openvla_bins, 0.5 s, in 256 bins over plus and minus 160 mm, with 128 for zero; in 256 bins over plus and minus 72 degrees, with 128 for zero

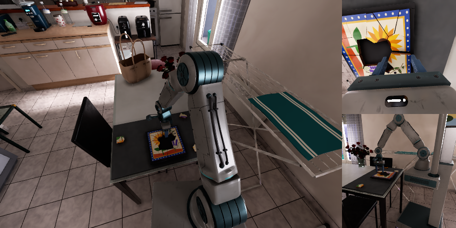R -38 108 824, 0 68 73, -25 -71 66, 65. Base. Camera 1490, 0 -68 -74

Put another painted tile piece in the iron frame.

128 131 130 128 127 127 142 128 128 128
